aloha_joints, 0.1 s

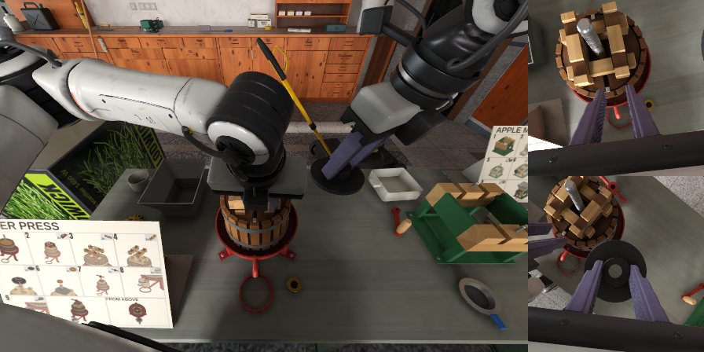R joints 106 32 -80 107 -82 87 33, 447 -44 399, 24 24 -94, 70 -71 0, 40. L joints 100 29 -86 127 -98 99 108, 390 90 311, 36 7 -93, 19 -98 0, 31. Torso joints 394. Base. Head 15 44. Camera 149 21 637, 69 19 -70, 26 -97 0
[1.749, 0.498, -1.502, 2.222, -1.703, 1.722, 1.892, 0.24, 1.848, 0.550, -1.388, 1.872, -1.429, 1.518, 0.584, 0.32, 0.394, 0.000, 0.000, 0.000, 0.262, 0.769]

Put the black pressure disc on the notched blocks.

[1.686, 0.435, -1.559, 2.305, -1.783, 1.697, 1.989, 0.24, 1.859, 0.460, -1.392, 1.806, -1.439, 1.517, 0.609, 0.24, 0.394, 0.000, 0.000, 0.000, 0.262, 0.769]
